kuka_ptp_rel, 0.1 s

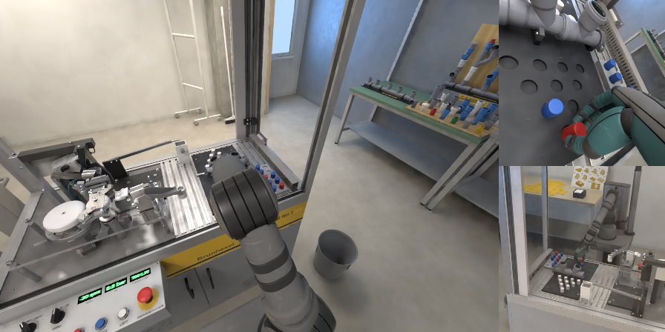R joints -25 27 -32 104 -14 37 63, 515 -64 22, -10 13 -99, 56 -81 -16, 14, tips 13 26 104, 18 53 105, 4 53 105. Torso joints 496. Base. Camera 16 123 619, 69 -33 -65, -43 -90 0

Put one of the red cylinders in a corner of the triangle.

PTP_REL {A1 0.08, A2 0.09, A3 0.01, A4 0.02, A5 0.05, A6 -0.13, A7 -0.06}
GRIP(0.4)
